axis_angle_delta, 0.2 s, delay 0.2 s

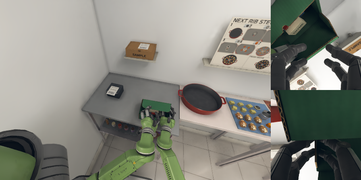R 570 -144 112, 99 -14 -4, 15 99 7, 0, tips 19 -6 146, 18 6 146, -18 7 146, -18 -6 147. L 487 -18 169, 96 -5 -27, 22 74 64, 39, tips 18 28 146, 18 -27 146, -18 -27 146, -18 27 147. Base. Camera 110 14 749, 68 12 -72, 18 -98 0

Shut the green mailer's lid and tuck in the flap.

right position: 0.0 0.0 0.0; rotation: 0.97 -0.25 -0.02 0.1; thumb: 0.1 2.1 -1.3; index: -0.1 -2.8 -1.6; middle: -0.1 -3.0 -2.0; ring: -0.1 3.1 -2.0
left position: 2.9 -3.7 3.0; rotation: 0.70 0.61 -0.37 38.0; gripper: 3.9; thumb: 0.0 0.0 0.0; index: 0.0 0.0 0.0; middle: 0.0 0.0 0.0; ring: 0.0 0.0 0.0
base: 0.0 0.0 0.0
